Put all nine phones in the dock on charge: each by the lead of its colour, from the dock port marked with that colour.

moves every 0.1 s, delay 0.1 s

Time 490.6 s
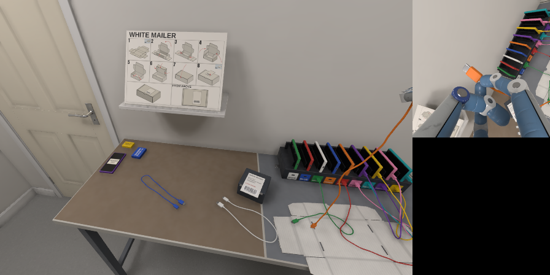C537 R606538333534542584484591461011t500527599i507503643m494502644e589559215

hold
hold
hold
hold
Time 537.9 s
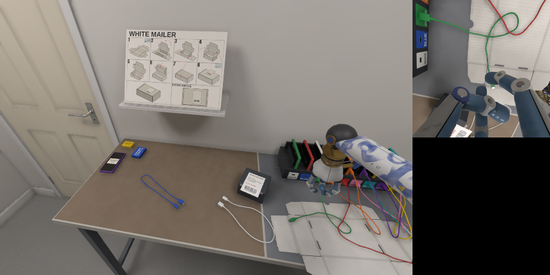C537 R601641357506600501453504412023t500529602i513508646m487508646e613583276

R482492499498502509500
R492496499
R498499500
hold
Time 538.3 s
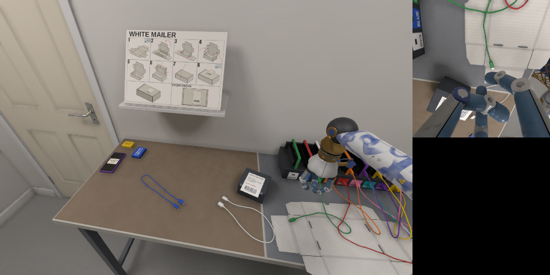C537 R597639356500600500452500412023t500528602i513508646m487508646e613582277

hold
hold
B501504500
B505514500
B510527500
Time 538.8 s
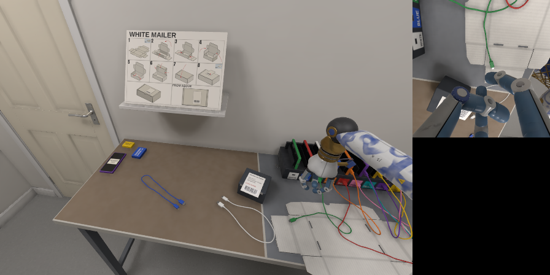C537 R597640356500600500452500412023t500528603i513508646m487508646e612582277

B515539500
B518549501
B520554501
B521556500
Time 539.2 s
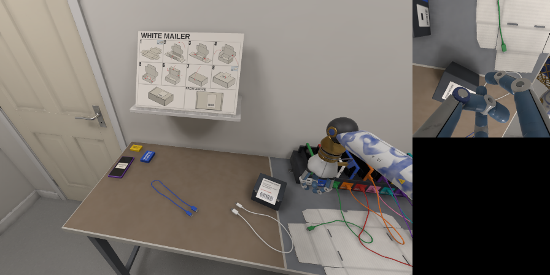C537 R598640356500600500452500412023t500529602i513508646m487508646e613582277

B521555500
B519551500
B516542501
B511530501
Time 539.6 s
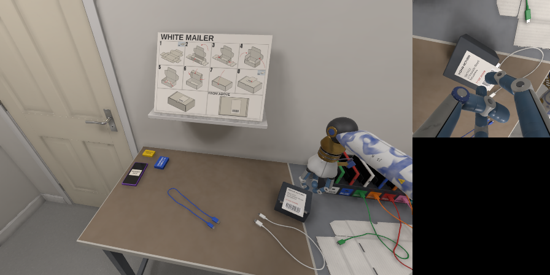C537 R598640356500600500452500412023t500528603i513508646m487508646e614582276

B506517500
hold
hold
hold
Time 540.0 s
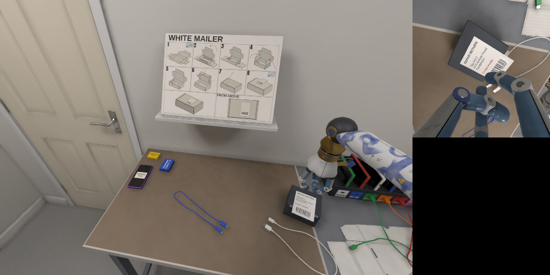C537 R597640356500600500452500412023t500529602i513508646m487508646e613582277

hold
hold
hold
hold
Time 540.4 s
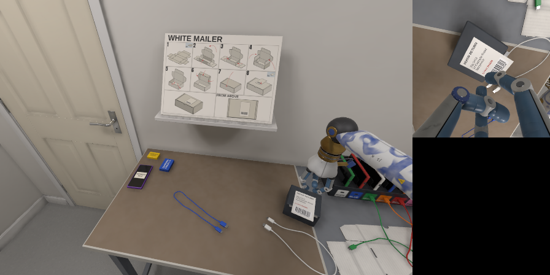C537 R598640356500600500452500412023t500528603i513508646m487508646e613582277

R501507502
R503516504
R505528506
R506534507
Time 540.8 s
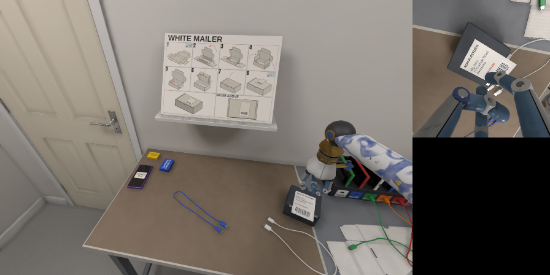C537 R599646358500600500452500412023t500529602i513508646m487508646e614585278

R504529505
R502519503
R501509501
hold
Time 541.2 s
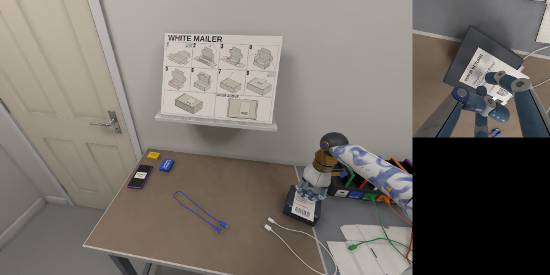C537 R600656359500600500452500412023t500528603i513508646m487508646e615589280

hold
hold
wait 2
Rt500496507i504503502m496502502
Rt500471534i525515506m475514506
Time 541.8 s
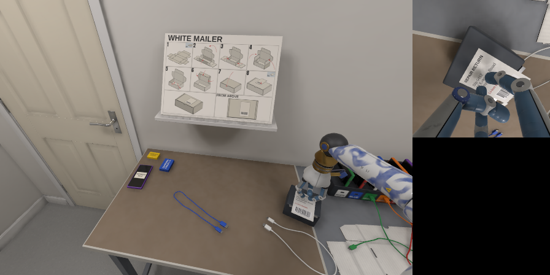C537 R600656359500600500452500412024t500528604i514508647m486508647e615589280

Rt500423546i555532500m445532500
Rt500381522i571540485m430541485
Rt500396495i559534476m441534476
Rt500435477
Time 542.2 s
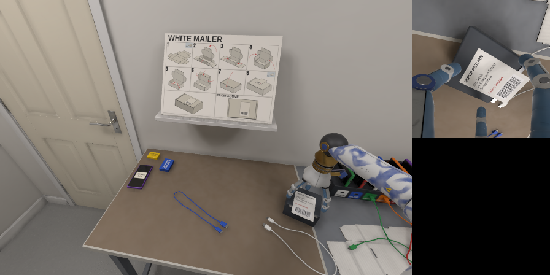C537 R600656359500600500452500412142t500416644i581547641m419547641e615589280

hold
hold
Ri502501498
R500503500t500499499
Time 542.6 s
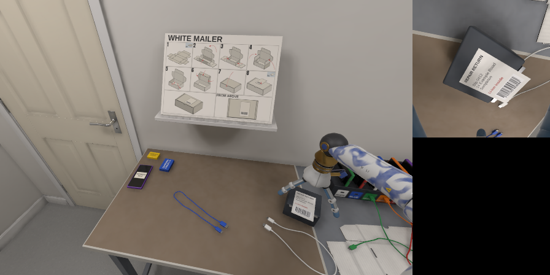C537 R600656359500600500452500412142t500392627i595555629m406554630e615589280

R501509501e503508501
R502515502500501500500
R502521503
R501522503
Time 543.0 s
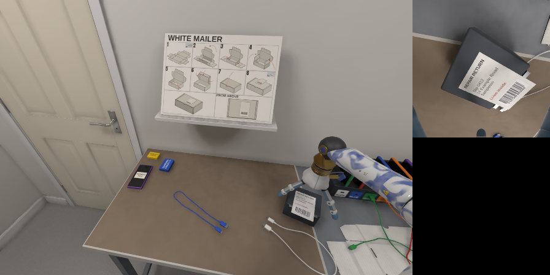C537 R601662360500600500452500413142t500391627i595555629m406554630e616593281

R500519501
R500514500
R500510500
R500506500
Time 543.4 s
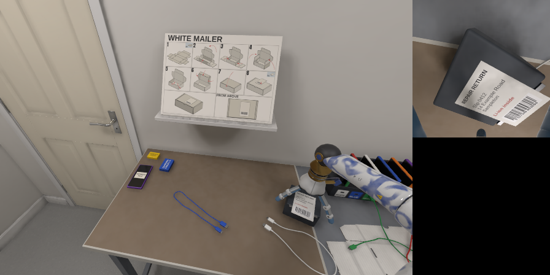C537 R601669361500600500452500413142t500391627i595555629m406554630e617596282

R500503500
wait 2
Rt500503502i497498502m503498502
Rt500505505i495497504m505497504
Rt500505505i495497504m505497504
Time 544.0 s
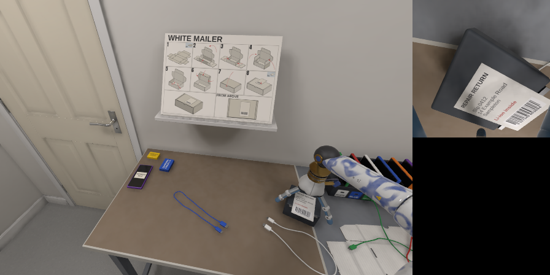C537 R601669361500600500452500413142t500394629i592553631m409553632e617596282

Rt500505504i495497503m505497503
Rt500507505m504498502
Rt500506505i496498502m504498502
Ri496498504m504498504
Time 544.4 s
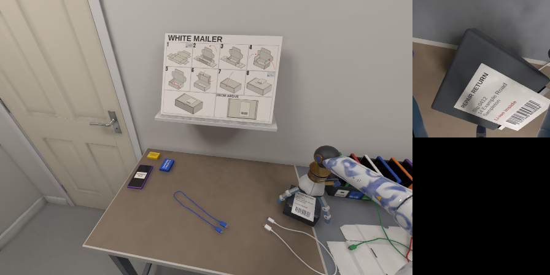C537 R601669361500600500452500413142t500402636i586550635m414550635e617596282

Rt500504503i496497504
Rt500505504i496497504m504498504
Rt500505504i494497505m506496505
Rt500505503i494497504m507496505
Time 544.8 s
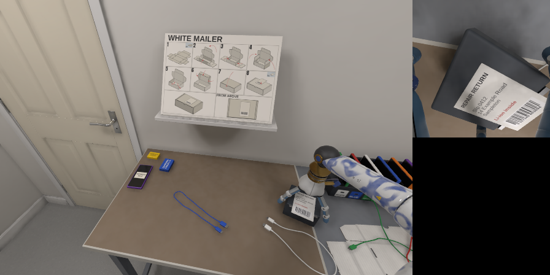C537 R601669361500600500452500413142t500407641i581547640m420547640e617596282

Rt500505503i494497504m506496504
Rt500505503i494497504m506496504
Rm505497503
Rt500503502i496497503m505498503
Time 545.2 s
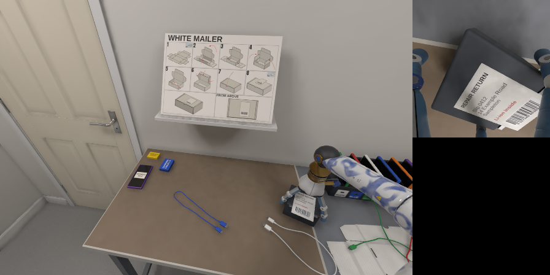C537 R601669361500600500452500413142t500412643i575544644m426543645e617596282

Rt500503502i495497503m504498502
Rt500504502i499500500m504498501
Rt500504502m499500500
Rt500505502
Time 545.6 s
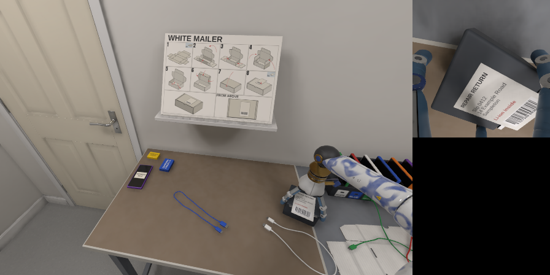C537 R601669361500600500452500413142t500417646i574543644m427542645e617596282

Rt500504501
Rt500504500i501500500
Rt500503500m501500500
Rt500504500
hold
Rt500503500
hold
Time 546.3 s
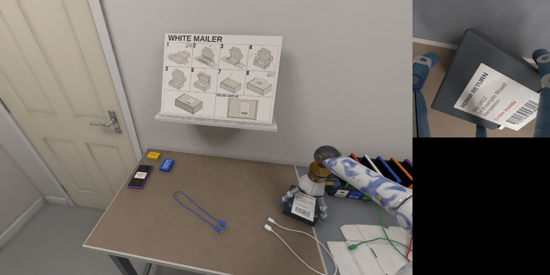C537 R601669361500600500452500413142t500427647i576543644m427542645e617596282

Rt500502500
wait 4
Rt500500501i493496503m505497502
Rt500512503i477487508m522488507
Rt500528503i458476507m541477506
Rt500538500i446470502m554470501
Rt500529498i447473500m552473499
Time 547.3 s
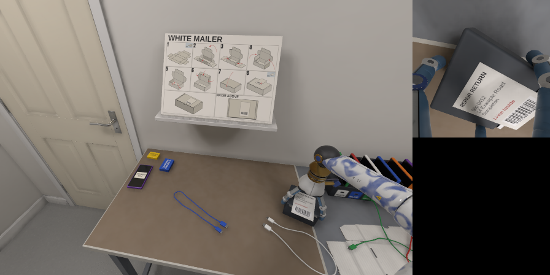C537 R600669361500600500452500412123t500441650i567534647m434534648e617596282

Ri450476500m550476499
hold
Ri450477500
hold
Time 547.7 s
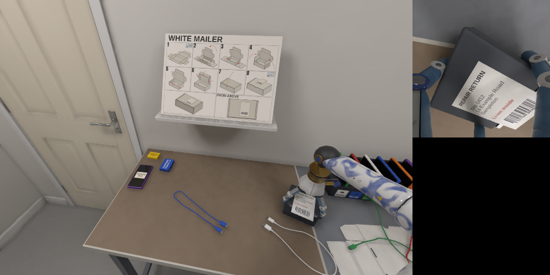C537 R600669360500600501452501412120t500442650i566533647m435532648e617596281

hold
R502498502
R502495502
hold
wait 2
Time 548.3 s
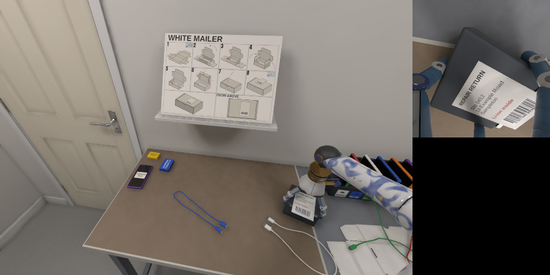C537 R600668360500600500452500412120t500442650i566533647m435532648e617595281

R501493501m550478499
R501491501
R501491501
R500491501i450476500m550477499
hold
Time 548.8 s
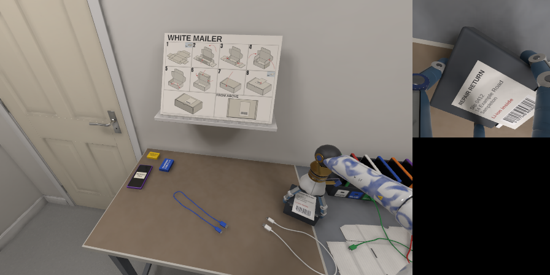C537 R601668360500600500452500412120t500441650i566532647m435531648e617595281

hold
R499491499
R499490499
R499489501
